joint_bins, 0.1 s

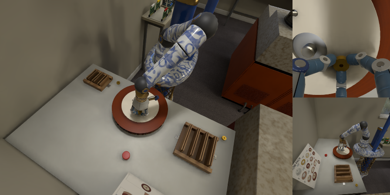R joints -48 47 -53 118 56 44 -57, 462 38 84, 0 0 -100, 96 28 0, 20, tips 0 -18 145, 15 9 145, -15 9 145. Torso joints 580. Base. Camera 818 199 810, -53 -20 -82, -46 88 8

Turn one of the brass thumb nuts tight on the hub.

125 133 122 128 134 133 164 9 128 128 128 128 128 128 128 128 128 128 128 128 128
